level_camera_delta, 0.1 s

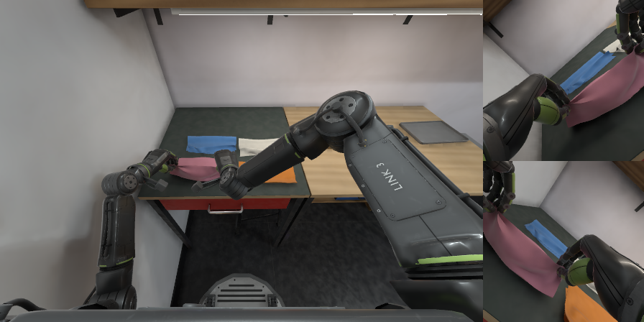R -80 518 427, -12 89 44, -23 -45 86, 0, tips 14 40 123, 21 53 125, 4 55 125, -13 48 122, -27 50 110. L -269 516 427, 11 90 43, -21 44 -87, 1, tips 16 -41 123, 22 -57 125, 4 -57 125, -13 -52 122, -28 -54 109. Base. Head 0 49. Camera 1412, 0 75 66, 100 0 0

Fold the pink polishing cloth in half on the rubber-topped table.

R501501509506501501500t502512496i499492497m500496498r500501500l500501500 L499502510507500499499t500491496i499506498m501504499r500500500l500500500 B500500500
